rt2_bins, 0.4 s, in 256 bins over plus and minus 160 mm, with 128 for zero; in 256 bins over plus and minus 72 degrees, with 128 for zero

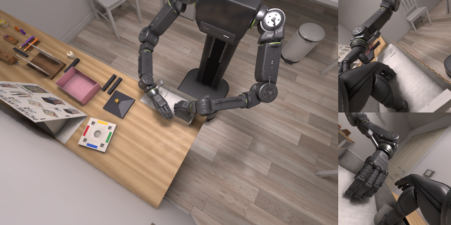R 574 -35 853, 26 55 -79, 33 72 61, 81, tips 13 -12 103, 18 89 104, 3 90 106, -11 90 102, -24 87 86. L 499 27 814, 1 -1 -100, -2 100 -1, 62, tips 12 -2 105, 18 -76 105, 4 -76 105, -10 -77 102, -23 -78 90. Base. Camera 869 167 1734, -32 -20 -93, -51 86 -2

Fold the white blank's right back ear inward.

0 110 104 129 128 128 122 0 128 128 128 128 128 128 128 128 128 128 128 128 128 128 128 128 128 128 128 128 128 58 128 128 128 128 128 128 127 127 128 128 128 128 128 128 128 128 128 128
